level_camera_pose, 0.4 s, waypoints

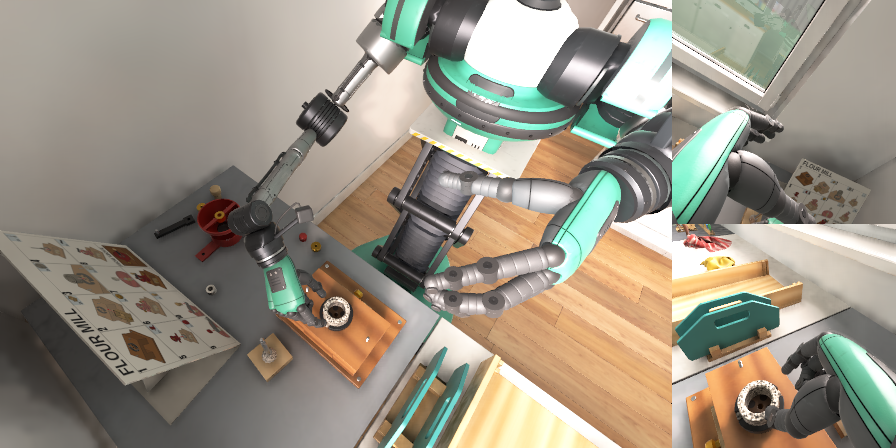R 1 624 234, 58 81 2, 4 -1 -100, 25, tips 15 21 125, 15 79 125, 6 43 74, -10 40 66, -22 39 59. L 111 240 165, -90 35 25, 25 -4 97, 96, tips 15 12 123, 21 -106 124, 4 -106 125, -13 -107 122, -28 -104 102. Base. Camera 775, 4 82 57, 100 -5 0
R500656309558581502504499400025t500500500i500500500m500500500r500500500l500500500 L528560291410535525525496597096t500500500i500500500m500500500r500500500l500500500 B500500500

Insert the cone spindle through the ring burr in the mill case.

R490649307556578473459498409017t500504500i500491500m500500499
